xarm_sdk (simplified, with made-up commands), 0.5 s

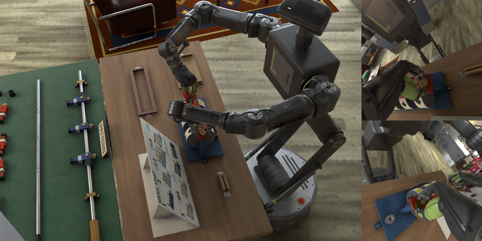R 448 -188 1026, 0 1 -100, -45 89 1, 19, tips 15 28 124, 24 62 125, 6 62 125, -10 41 58, -21 41 52. L 485 62 1026, 0 -2 -100, 99 14 0, 18, tips 11 -31 124, 24 -64 125, 6 -63 125, -10 -43 56, -22 -41 51. Base. Camera 883 1036 2392, -19 -60 -77, -94 35 -4
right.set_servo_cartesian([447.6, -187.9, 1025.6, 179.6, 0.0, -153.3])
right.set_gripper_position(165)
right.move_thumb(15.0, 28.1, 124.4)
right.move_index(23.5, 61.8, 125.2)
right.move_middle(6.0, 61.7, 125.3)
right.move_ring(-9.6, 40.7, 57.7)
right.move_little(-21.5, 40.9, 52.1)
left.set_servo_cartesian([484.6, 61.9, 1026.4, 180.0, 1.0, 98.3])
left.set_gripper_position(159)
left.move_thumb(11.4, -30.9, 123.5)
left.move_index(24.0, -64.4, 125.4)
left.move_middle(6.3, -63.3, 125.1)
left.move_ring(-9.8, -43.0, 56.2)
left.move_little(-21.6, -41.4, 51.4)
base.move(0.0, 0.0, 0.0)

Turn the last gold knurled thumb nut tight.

right.set_servo_cartesian([446.5, -188.2, 1026.3, 180.1, -0.2, -205.2])
right.set_gripper_position(30)
right.move_thumb(17.1, 49.9, 117.4)
right.move_index(22.5, 52.7, 122.2)
right.move_middle(6.0, 49.8, 120.4)
right.move_ring(-10.0, 41.9, 56.5)
right.move_little(-21.3, 41.3, 51.6)
left.set_servo_cartesian([484.7, 61.6, 1026.6, 179.9, 1.0, 98.0])
left.set_gripper_position(27)
left.move_thumb(13.5, -47.8, 117.6)
left.move_index(22.0, -51.8, 121.4)
left.move_middle(6.4, -56.7, 122.6)
left.move_ring(-10.0, -42.5, 55.7)
left.move_little(-21.3, -41.3, 51.4)
